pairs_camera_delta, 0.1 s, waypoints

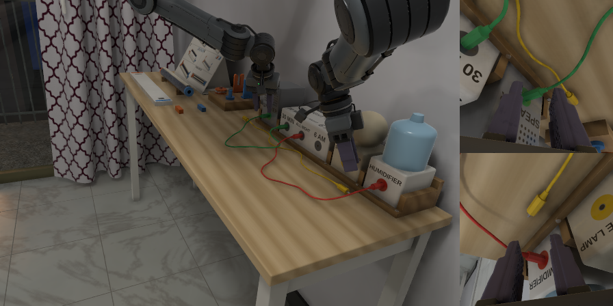R 279 21 774, 33 91 25, 39 -37 84, 32. L 108 -150 1089, 8 67 74, -95 -16 26, 32. Base. Camera 415, 7 -90 -43

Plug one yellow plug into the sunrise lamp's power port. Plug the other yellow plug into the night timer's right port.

R: position x=-9 y=-5 z=+9 rotation rx=-0.6 ry=+8.1 rz=+3.8 | L: position x=-15 y=-9 z=+22 rotation rx=+0.9 ry=-7.9 rz=-3.0 | base forward=+1 left=+0 turn_left=+0.0
